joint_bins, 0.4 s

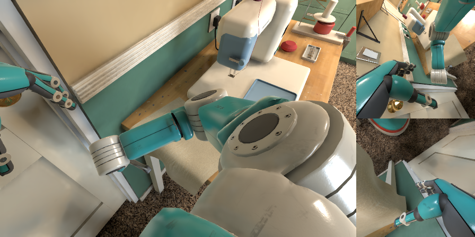R joints 41 41 -70 105 24 -86 -27, 316 -179 800, 22 -78 -58, 25 62 -74, 63, tips 10 -8 81, 13 70 82, 3 70 83, -9 70 81, -19 68 68. L joints 93 12 -53 115 87 -91 26, 247 -67 1110, 0 0 -100, -26 97 0, 63, tips 10 8 81, 14 -69 82, 3 -70 83, -8 -70 80, -19 -69 68. Torso joints 372. Head -55 52. Camera 82 -63 1256, 35 -50 -79, -82 -57 0

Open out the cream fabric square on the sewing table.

115 137 147 150 121 119 179 253 128 128 128 128 128 128 128 128 128 128 128 128 128 128 128 128 128 128 128 128 128 128 255 128 128 128 128 128 128 128 128 128 128 128 128 128 128 128 128 128 128
